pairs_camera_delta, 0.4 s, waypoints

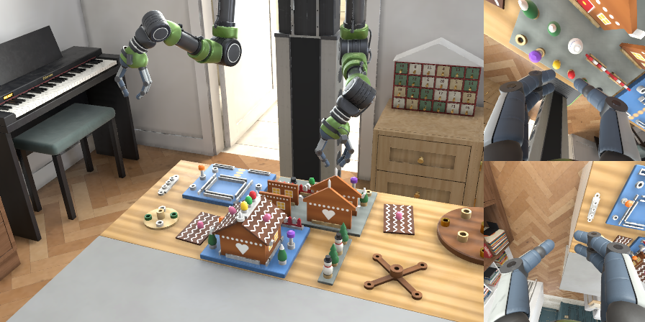R -357 -223 1778, -9 93 35, 98 14 -13, 29, tips 0 -24 145, 12 23 146, -12 23 146. L 290 2 1701, 6 87 48, -99 11 -6, 28, tips 0 23 146, 12 -22 146, -12 -22 147. Base. Camera 951, -7 -88 -48

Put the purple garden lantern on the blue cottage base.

R: position x=+0 y=+0 z=+0 grip=+1 thumb thumb_x=+0 thumb_y=+0 thumb_z=+0 index index_x=+0 index_y=+0 index_z=+0 middle middle_x=+0 middle_y=+0 middle_z=+0 | L: position x=+60 y=+28 z=-3 rotation rx=-0.4 ry=+0.1 rz=-0.1 thumb thumb_x=+0 thumb_y=+0 thumb_z=+0 index index_x=+0 index_y=+0 index_z=+0 middle middle_x=+0 middle_y=+0 middle_z=+0 | base forward=+0 left=+0 turn_left=+0.0
